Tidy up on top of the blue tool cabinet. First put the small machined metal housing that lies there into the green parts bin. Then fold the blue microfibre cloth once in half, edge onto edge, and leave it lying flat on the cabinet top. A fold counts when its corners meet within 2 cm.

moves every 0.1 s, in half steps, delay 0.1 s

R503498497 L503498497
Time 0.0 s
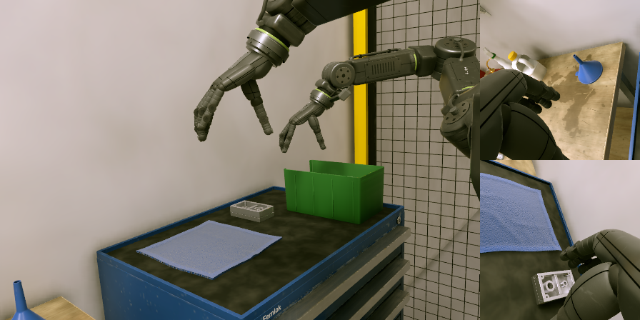C511 R538541504500600500400500495081t513490603i518589604m503590605r489590602l476588586e636492511 L497516402500600500600500505081t513510603i518411604m503410605r489410602l476412586e566472341

R494502502500496500500
R484510509501488497500
R466520518503478497500
R449530528502468495500 L502500499
R437536535504460494500
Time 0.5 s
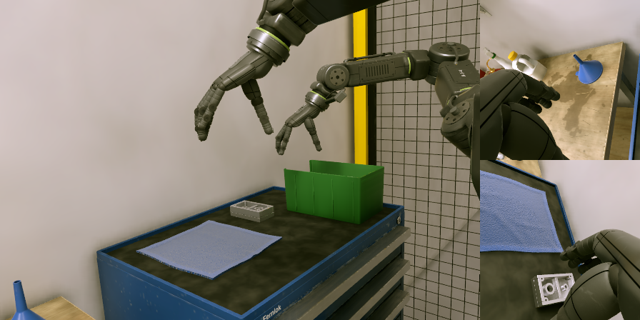C511 R534544507502600501401502485081t513490603i518589604m503590605r489590602l476588586e630497515 L497516402500600500600500505081t513510603i518411604m503410605r489410602l476412586e566472341

R431540537504456494500
R429542538504454494500
R429540538504454494500
R438536534504458494500
R455530527502468495500
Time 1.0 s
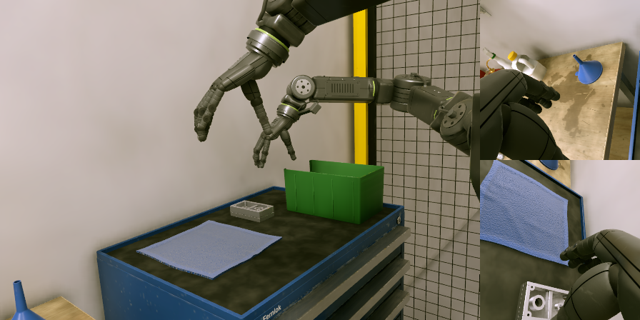C511 R518553515506600505412508453081t513490603i518589604m503590605r489590602l476588586e609518522 L497516402500600500600500505081t513510603i518411604m503410605r489410602l476412586e566472341

R468526522501478497500e429590497 Le499502503
R474520515501482497500e445550493 Le499502503
R475516513504482498500e449522493
R467524514505476496500e441504488 Le497500503
R453544522505468496500e422492480 Le497502503
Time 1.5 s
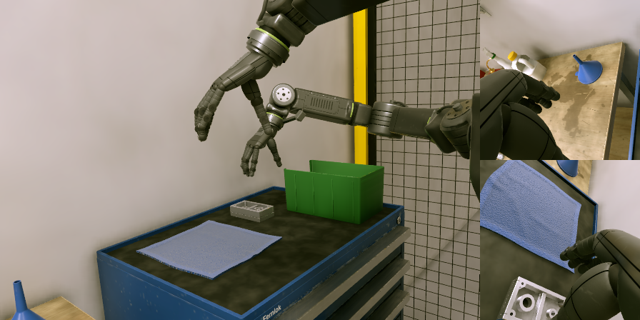C511 R512557519508600506419510442081t513490603i518589604m503590605r489590602l476588586e597529521 L497516402500600500600500505081t513510603i518411604m503410605r489410602l476412586e566471341

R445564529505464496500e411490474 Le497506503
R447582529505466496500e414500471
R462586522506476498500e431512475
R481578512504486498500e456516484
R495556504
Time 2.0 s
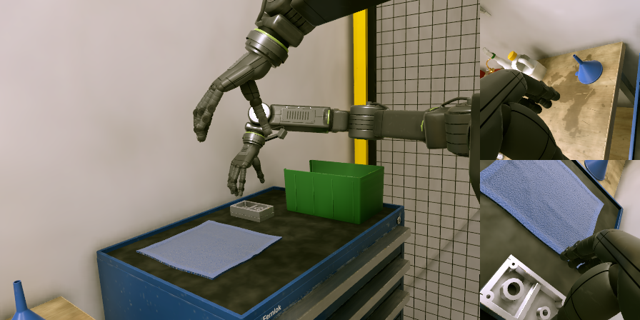C511 R502574524510599510433514427081t513490603i518589604m503590605r489590602l476588586e582530516 L497516402500600500600500505081t513510603i518411604m503410605r489410602l476412586e566472341

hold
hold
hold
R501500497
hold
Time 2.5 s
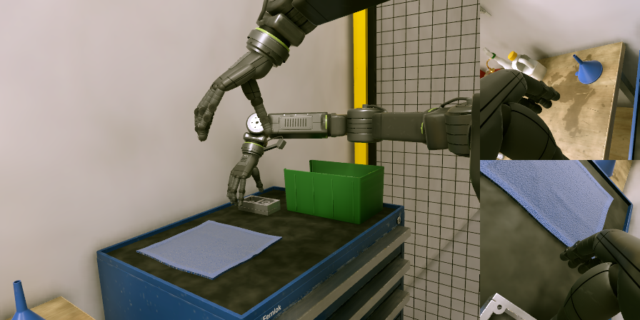C511 R502577524509599510434514426081t513490603i518589604m503590605r489590602l476588586e582531516 L497516402500600500600500505081t513510603i518411604m503410605r489410602l476412586e566472341

R504498500
R512494512498498501500
R520492528499498503500
R528490547497496503500
R535492557497496503500e498488501
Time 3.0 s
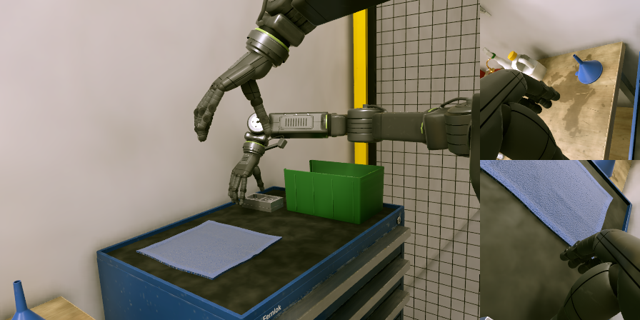C511 R505576530508599509435512425081t513490603i518589604m503590605r489590602l476588586e583531516 L497516402500600500600500505081t513510603i518411604m503410605r489410602l476412586e566472341

R533496553497494503500e493482499 Le495498504
R526500541e492480497 Le495500504
R516500524
hold
R505498502500500500500
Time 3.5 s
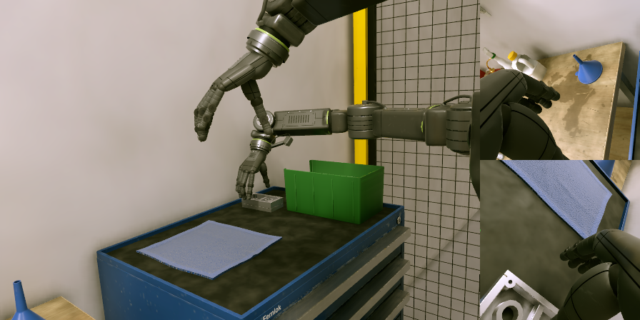C511 R508576537506599508436510424081t513490603i518589604m503590605r489590602l476588586e582528516 L497516402500600500600500505081t513510603i518411604m503410605r489410602l476412586e566471341

hold
hold
hold
R510500509
R517502521e489490494 Le497504503
R521506530e484484492 Le497506503
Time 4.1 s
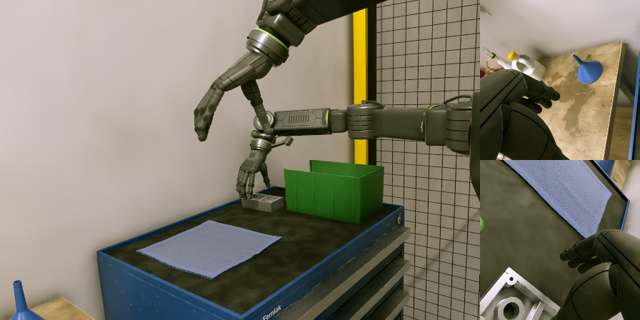C511 R509577538507599508436510424081t513490603i518589604m503590605r489590602l476588586e582528516 L497516402500600500600500505081t513510603i518411604m503410605r489410602l476412586e566471341

R521502530e483478490
R516500522
hold
hold
hold
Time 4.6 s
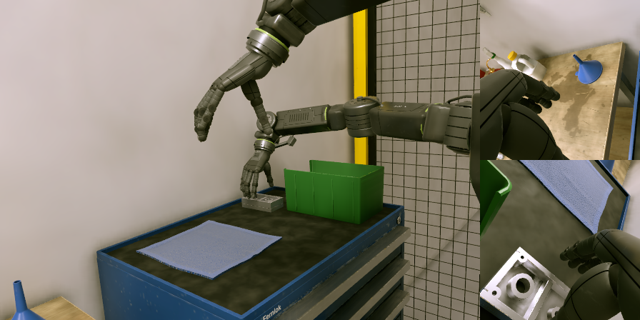C511 R512578543507599508436510424081t513490603i518589604m503590605r489590602l476588586e580525515 L497516402500600500600500505081t513510603i518411604m503410605r489410602l476412586e566472341

hold
hold
hold
R505496496
R508494492
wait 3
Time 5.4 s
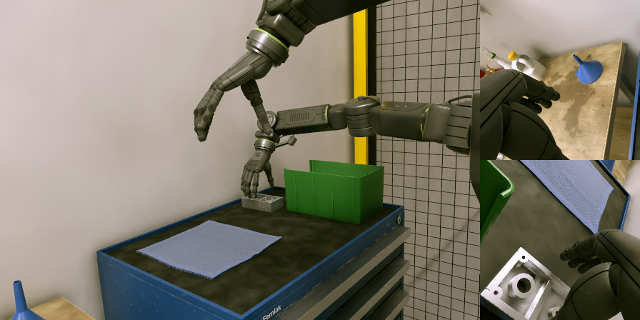C511 R512577542507599508436510424081t513490603i518589604m503590605r489590602l476588586e582525516 L497516402500600500600500505081t513510603i518411604m503410605r489410602l476412586e566472341

hold
R503516497r500498500l500499501
R505536496t500507502i500497501m500498500r500495500l500497502
R505548496t500502501i500498501r500498500l500499501
R505548496t500505501i500497501r500498500l500498501
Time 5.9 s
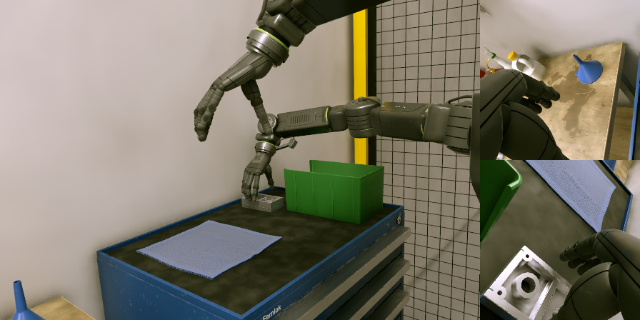C511 R512583542507599508436510424081t513493604i518587605m503588605r490586602l476586587e582526516 L497516402500600500600500505081t513510603i518411604m503410605r489410602l476412586e566472341

R503534497t500519503i500489503m500493501r500499500
Rt500501500i500499500m500499500
Rt500510502i500495501m500496500r500496500l500499501
Rt501523501i499490501m500495500
Rt502539498i499482502m500490500
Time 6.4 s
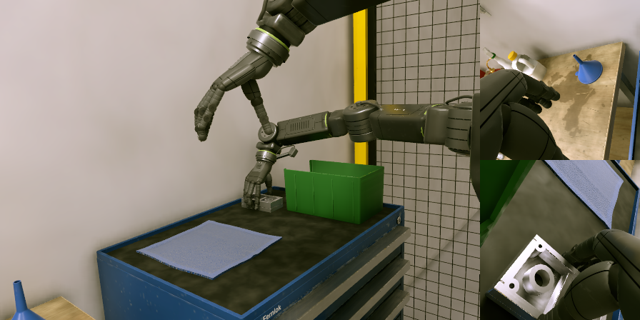C511 R512586542507599508436510424068t512501606i517580607m503583606r490583602l477582589e581528515 L497516402500600500600500505081t513510603i518411604m503410605r489410602l476412586e566472341

hold
Rt502535496i500480501m500493500r500497500l500498501
Ri500479501
Ri499479501
Rt503534495i499480500
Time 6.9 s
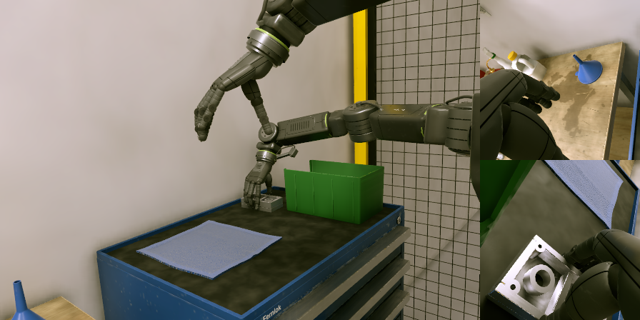C511 R512586542506600507436510424061t511504606i518579607m503577606r490579602l477580590e581528515 L497516402500600500600500505081t513510603i518411604m503410605r489410602l476412586e566472341

hold
hold
R503478497t503530496m500492500r500494500
R503454497
R502426495
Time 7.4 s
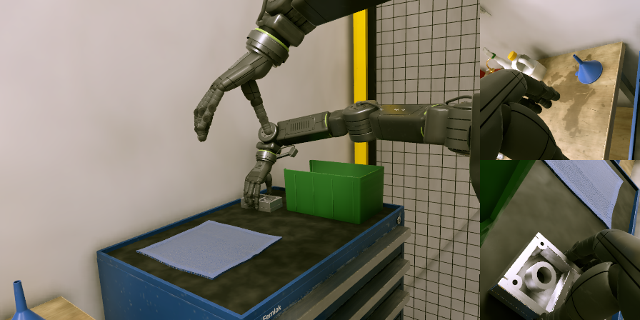C511 R512585542507599508436510424059t514508606i517579606m503579606r489579602l477580590e581527516 L497516402500600500600500505081t513510603i518411604m503410605r489410602l476412586e566472341

R502412495t501530496i500480501r500497500e498460496
R504412494e491448495
R504426494e490446491
R506450498e490462491
Rt499531496
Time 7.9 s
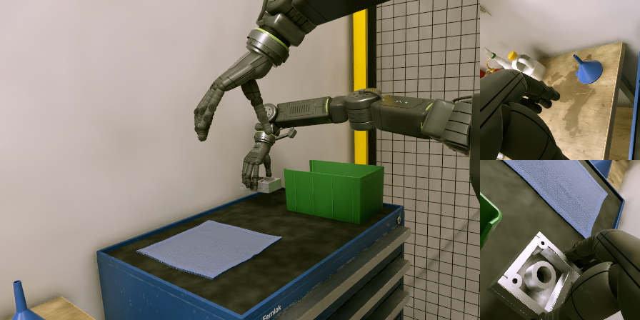C511 R512569542507599508436510424059t514507606i518579607m503579606r489579602l477580590e582518515 L497516402500600500600500505081t513510603i518411604m503410605r489410602l476412586e566472341

hold
hold
hold
hold
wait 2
R504494494
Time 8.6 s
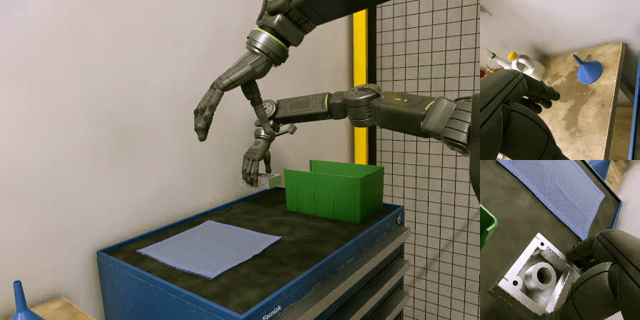C511 R512569542507599508436510424059t512507606i518579607m503579606r489579602l477580590e582518515 L497516402500600500600500505081t513510603i518411604m503410605r489410602l476412586e566472341

hold
hold
hold
R504488494500508500500
R504480494500516500500
R503468497501528502500e530500514
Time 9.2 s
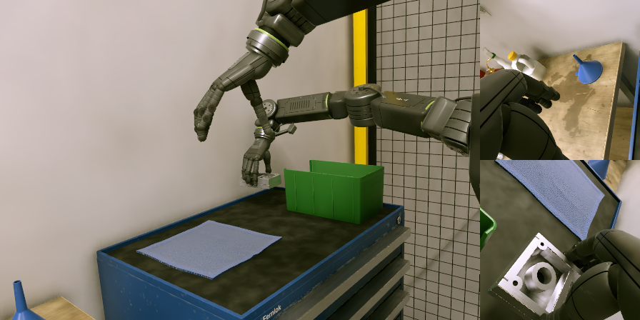C511 R512568542507599508434510426059t512507606i518579607m503579606r489579602l477580590e583517516 L497516402500600500600500505081t513510603i518411604m503410605r489410602l476412586e566472341

R503460497501538502500e537504517
R503452497501544502500e542508517
R503450497501548502500e539508516
R505450496500548500500e538510512
R505450496498548501500e532508510
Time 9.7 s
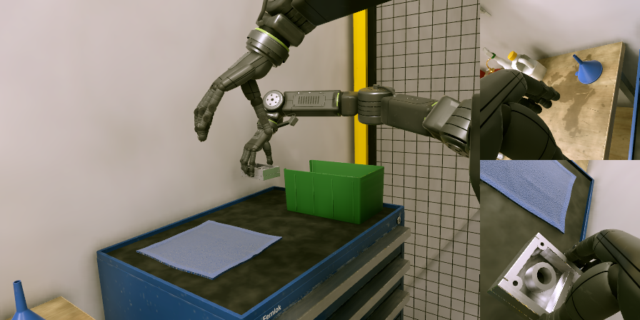C511 R512560542509599506415510448059t512507606i518579607m503579606r489579602l477580590e592519519 L497516402500600500600500505081t513510603i518411604m503410605r489410602l476412586e566472341

R507452495498548501500e532508508
R509452496501548502500
R512454493501550502500
R520458490500550500500
R529464486500548500500
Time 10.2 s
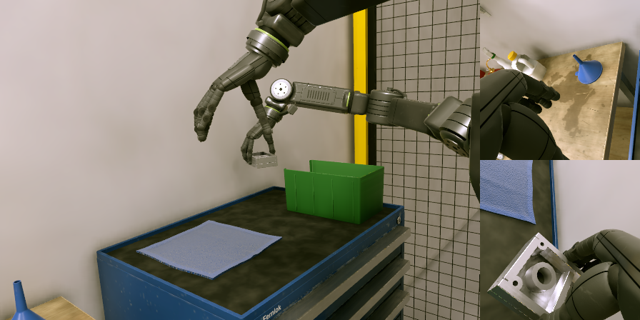C511 R514552541510599502402510480059t512507606i518579607m503579606r489579602l477580590e599521521 L497516402500600500600500505081t513510603i518411604m503410605r489410602l476412586e566472341

R536468483500546500500
R538476482500538500500
R536484483500528500500
R534492484498520501500e529518503 Le500502504
R532494484500516500500e531506502 Le500502504
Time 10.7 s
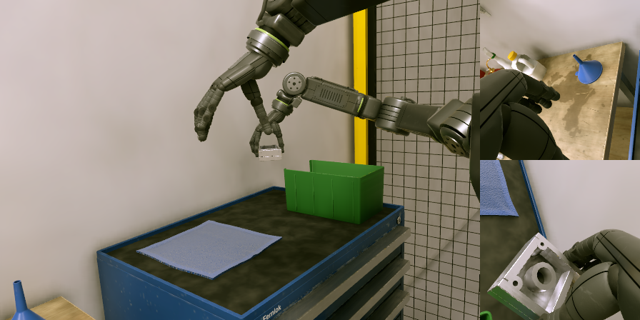C511 R520548539510600499401510505059t512507606i518579607m503579606r489579602l477580590e607528522 L497516402500600500600500505081t513510603i518411604m503410605r489410602l476412586e566472341

R533494486500516500500e531500502
R537492485500518500500e535498501 Le498502505
R555492477500526500500e556498500 Le498502505
R576494468500536500500e579494497 Le496504506
R594494461500544500500e596486492 Le497504503
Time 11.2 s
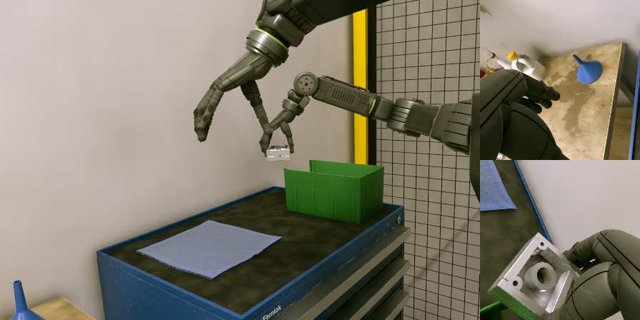C511 R531548535510600497403510524059t512507606i518579607m503579606r489579602l477580590e617528523 L497516402500600500600500505081t513510603i518411604m503410605r489410602l476412586e566472341

R602492458500548500500e600478484
R605494456500548500500e604472478
R603494457499548498500e601464473
R602496458499546498500e598452465
R594496461499544498500e592440460
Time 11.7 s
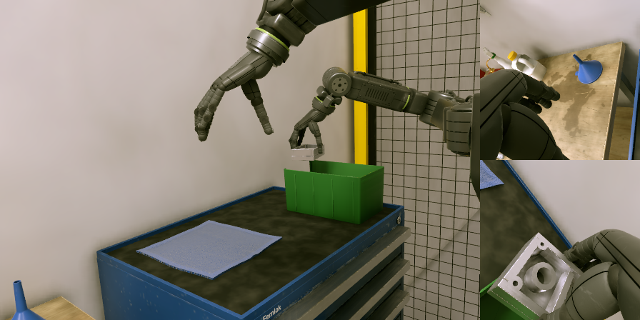C511 R551548527508600495417510555059t512507606i518579607m503579606r489579602l477580590e638522519 L497516402500600500600500505081t513510603i518411604m503410605r489410602l476412586e566472341

R579498467499538498500t502531496r501496501e574440460
R561496475498528501500e556448463
R538496482498518501500
Rr500494501
hold
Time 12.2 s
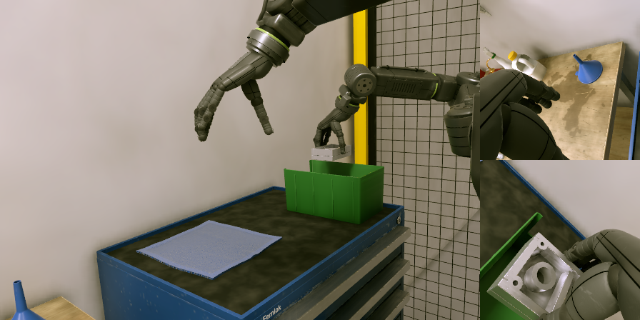C511 R561548523507600493427510567059t513507606i518579607m504579606r490579603l477580590e650513512 L497516402500600500600500505081t513510603i518411604m503410605r489410602l476412586e566472341

hold
Rr500496500
hold
hold
R504496498
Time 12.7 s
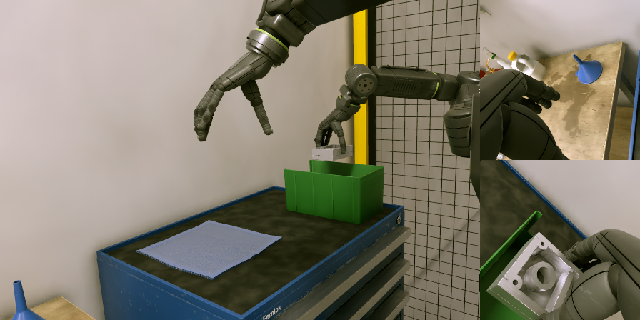C511 R561548523507599493427510567059t513507606i518579607m504579606r490579603l477580590e650513512 L497516402500600500600500505081t513510603i518411604m503410605r489410602l476412586e566472341

R503496501
hold
R502496499
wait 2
R503516497e502484495
R503538497e505476491
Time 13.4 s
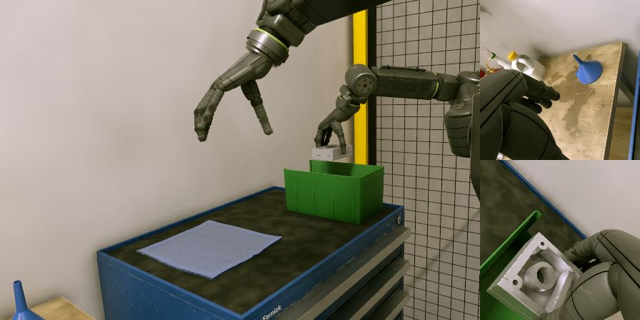C511 R561548523507599493427510567059t513507606i518579607m504579606r490579603l477580590e650513512 L497516402500600500600500505081t513510603i518411604m503410605r489410602l476412586e566472341

R504566498
R504586498
R504600498
R503606497
R503604497
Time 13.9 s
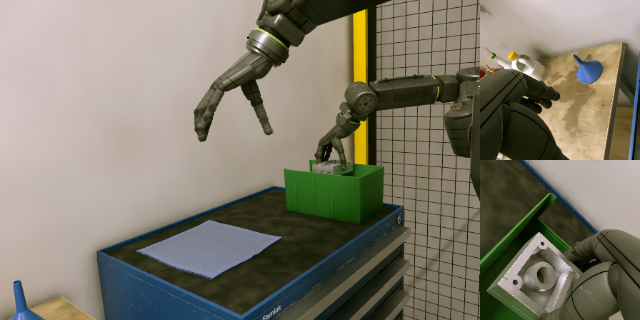C511 R561563524507599493427510567059t513507606i518579607m504579606r490579603l477580590e651511512 L497516402500600500600500505081t513510603i518411604m503410605r489410602l476412586e566472341

R503596497
R503578497
R503560497
R503544497t500531496r500495500e489514509
R503534497t500527497i499485501m500495500r500496500
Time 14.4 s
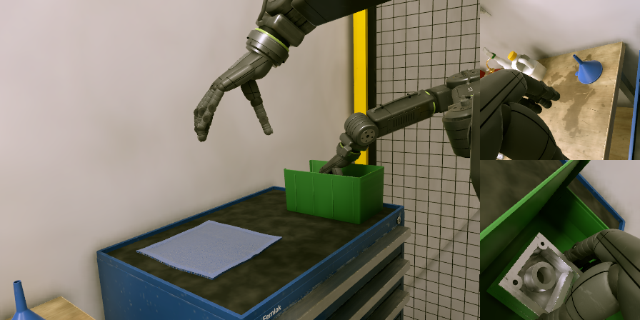C511 R561581524507599493427510567059t513507606i518579607m504579606r490579603l477580590e647513514 L497516402500600500600500505081t513510603i518411604m503410605r489410602l476412586e566472341

R503520497t499516499i500490501m500498500r500497500
Rt498509500i500494501m500499500
Rt498505500i500496501r500498500
Rt499502500i500498500m500499500
Rt500501500i500497500m499500500r500499500
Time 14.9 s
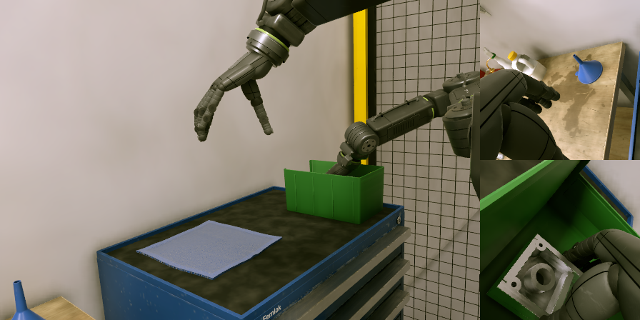C511 R561585523507600493427510567063t512504606i518578607m503579606r490579602l477580590e647514514 L497516402500600500600500505081t513510603i518411604m503410605r489410602l476412586e566472341

Rt500503500i500496500m500499500l500498501
Rt501503500i500498500m500501500
Rt501502500
Rt501500500i500500499
R501494497t500498499i500501499m500501499r500501500
R501474497t500497499
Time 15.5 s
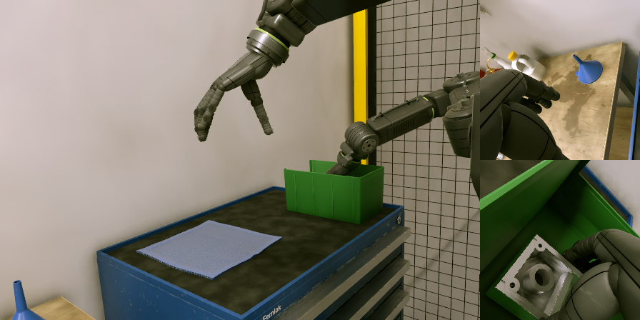C511 R561585523507600493427510567065t513502605i518579606m503580605r490579602l477578591e647514514 L497516402500600500600500505081t513510603i518411604m503410605r489410602l476412586e566472341

R502448499i500501500r499500500l500499500
R502414499t500495499i500503500m500502500r500503500l500504498
R503386497l500505498e520486485
R503368497l500503499e518486486
R500362496500498500500l500501499
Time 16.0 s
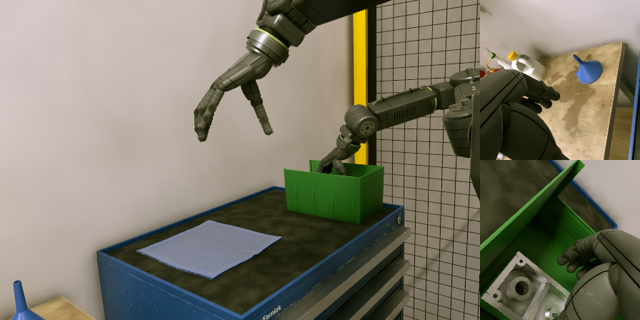C511 R561566523507600493427510567072t512497604i518582605m503582605r490582602l477582589e650511512 L497516402500600500600500505081t513510603i518411604m503410605r489410602l476412586e566472341

R489368485500490500500r500501500e495468493
R472384470500480500500e482458499
R454422452501466502500e467458505
R440458439501458502500e455478517
R434486430500452504500
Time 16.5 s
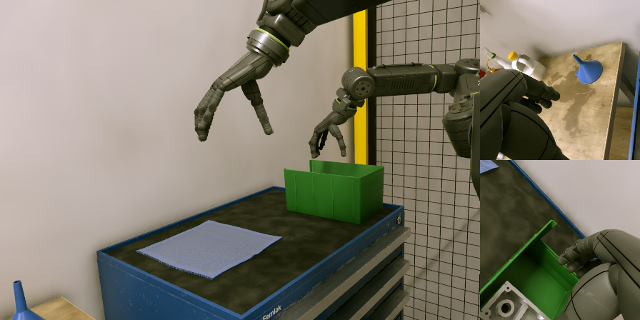C511 R555548518508600495418509556073t513497604i518582605m503582605r490583602l477580590e647505512 L497516402500600500600500505081t513510603i518411604m503410605r489410602l476412586e566472341

R431500429500450504500
R432504431500450504500
R431506429500450504500
R431506429500452504500
R431504429500452506500
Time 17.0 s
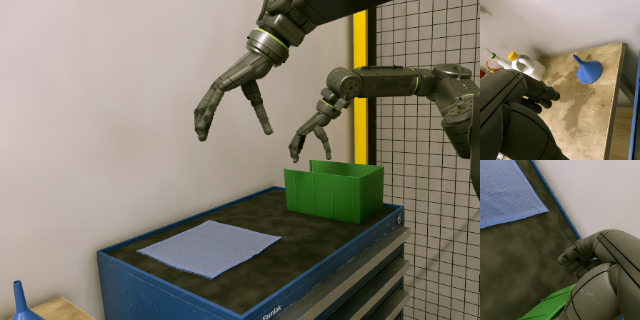C511 R539549502507600498402507521073t513497604i518582605m503582605r490583602l477580590e633509518 L497516402500600500600500505081t513510603i518411604m503410605r489410602l476412586e566472341

R431506429500450506500
R431506429500450506500
R431510429500450504500
R431516429500452504500t500499500i500501500m500501500r500501500l499504498
R431522429500452504500
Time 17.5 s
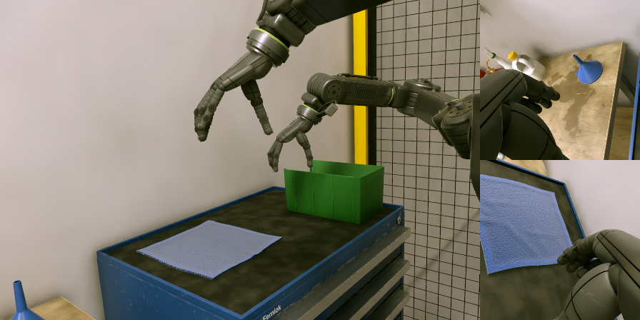C511 R525551488504600500401504486074t512496604i518583605m503583605r490583602l477580590e615518522 L497516402500600500600500505081t513510603i518411604m503410605r489410602l476412586e566472341

R431530429500450504500t500498500i500502500m500502500r500502500l499505498
R432540431500450504500t500498500r500502500
R434548430500450504500t500498500i500501500m500502500l500504498
R432554431498452505500t500498500i500502500m500502500r500502500l500503499
R431558429498452505500
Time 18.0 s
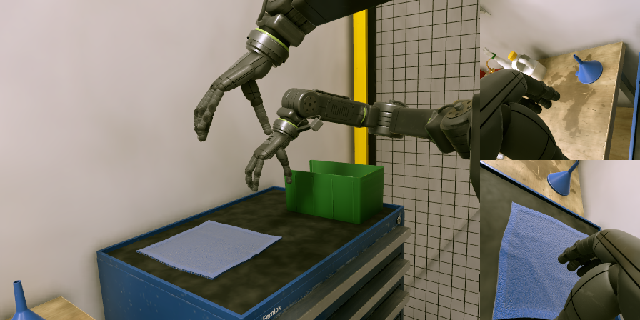C511 R512559476502600500410502456079t512493604i518585605m503585605r489585602l476585587e596532520 L497516402500600500600500505081t513510603i518411604m503410605r489410602l476412586e566472341

R431562429498452505500t500497499i500502499m500503500r500503500l500502499e409562464
R432564431498452505500t500498500m500502500e414556460
R435568434498452505500t500497499i500503499m500503500r500503500l500502499
R441572438498456505500
R457570453500468504500
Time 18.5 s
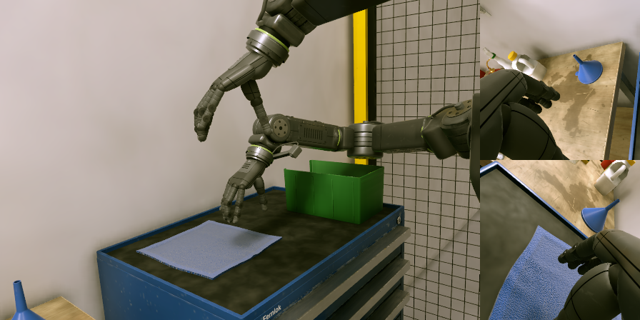C511 R498573462500600499430499429081t512490603i518588605m503589605r489590602l476588586e579544512 L497516402500600500600500505081t513510603i518411604m503410605r489410602l476412586e566472341

R474562470501480502500
R490540487501492502500
R500520494
hold
hold
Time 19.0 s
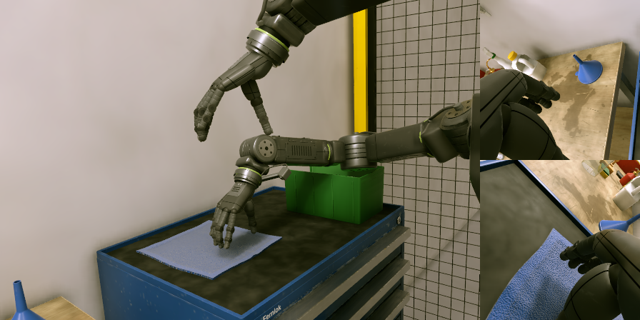C511 R495581458499600499436498423081t512489603i518589604m503589605r489590602l476588586e575548509 L497516402500600500600500505081t513510603i518411604m503410605r489410602l476412586e566472341

hold
hold
hold
R502498499
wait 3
R501498497e496488502
Re496470506
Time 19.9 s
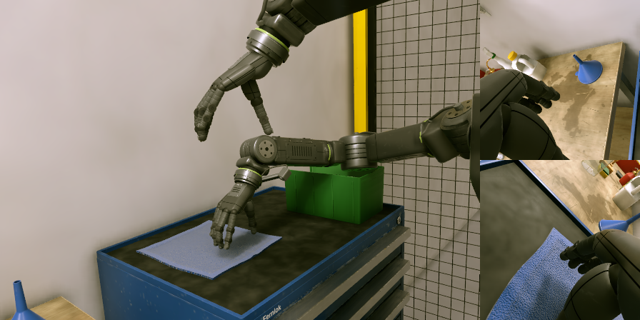C511 R495581458499600499436498423081t512489603i518589604m503589605r489590602l476588586e575548509 L497516402500600500600500505081t513510603i518411604m503410605r489410602l476412586e566472341

Re496452510
Re496446510
Re495444509
Re493444505
Re495446504
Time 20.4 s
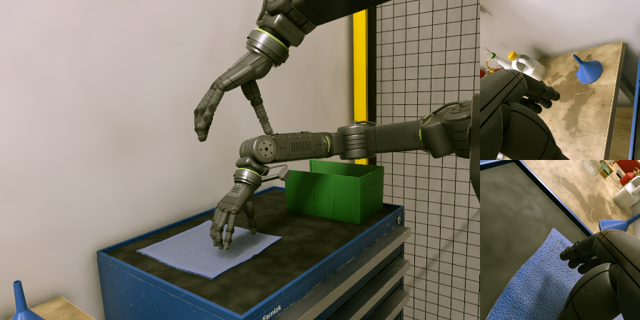C511 R494581458499600499436498423081t512489603i518589604m503589605r489590602l476588586e574537511 L497516402500600500600500505081t513510603i518411604m503410605r489410602l476412586e566472341

Re494446502
Re492448501
Re492448497 Le496506502
Re491450493
hold
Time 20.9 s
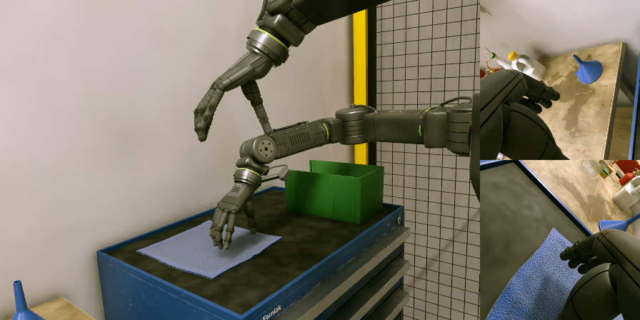C511 R494581458498600498436498423081t512489603i518589604m503589605r489590602l476588586e574527511 L497516402500600500600500505081t513510603i518411604m503410605r489410602l476412586e566472341

hold
hold
hold
hold
R504516498e491500495
R502534499
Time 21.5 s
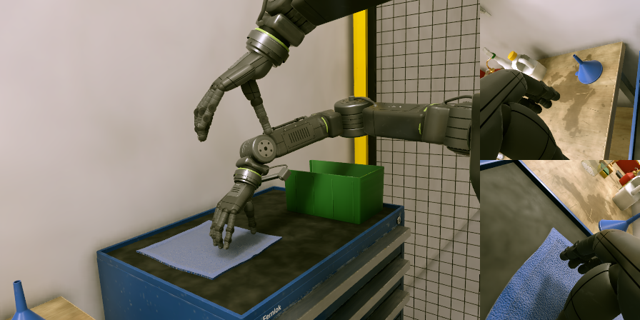C511 R494582458499600499436498423081t512489603i518589604m503589605r489590602l476588586e573524511 L497516402500600500600500505081t513510603i518411604m503410605r489410602l476412586e566472341

R502544499
R504540498
R505524496
R508512492
R516502482
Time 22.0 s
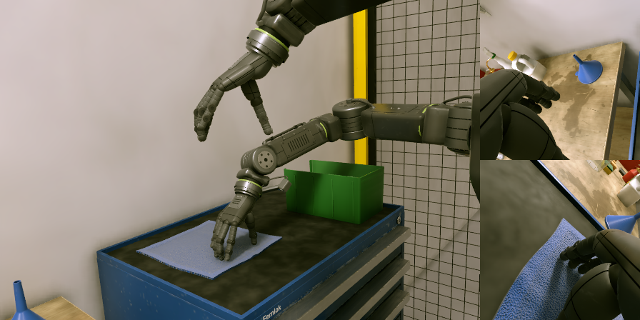C511 R494588458499600498436498423081t512489603i518589604m503589605r489590602l476588586e572526511 L497516402500600500600500505081t513510603i518411604m503410605r489410602l476412586e566472341

R526500474
R537500463t502501500
R541500459m501500500
R540500460
R536500466
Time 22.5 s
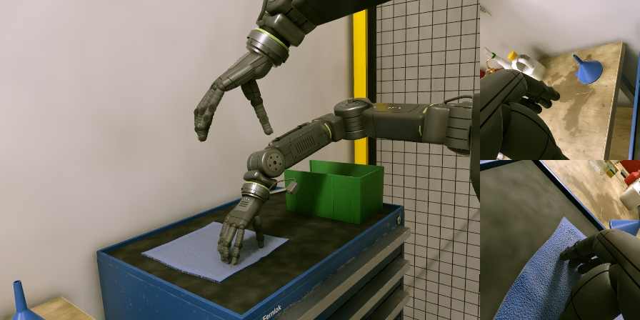C511 R500588453498600499436498423081t512490603i518589604m503590605r489590602l476588586e574525512 L497516402500600500600500505081t513510603i518411604m503410605r489410602l476412586e566472341

R526500474
R516496482
R509472490t502501500
R506448493t502502501
R503448497t500501501e505482502
